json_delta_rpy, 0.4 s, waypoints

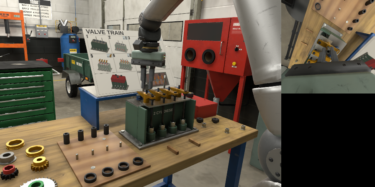R 540 -65 201, 1 0 -100, 81 59 1, 16. Base. Camera -55 367 366, 80 -54 -26, -55 -83 4

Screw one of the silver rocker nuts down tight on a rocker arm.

{"arm": {"position": {"x": -0.1, "y": -0.1, "z": -9.4}, "rotation": {"roll": 0.0, "pitch": -0.1, "yaw": 0.0}, "grip": 0.00}, "base": {"forward": 0.0, "left": -0.1, "turn_left": 0.0}}
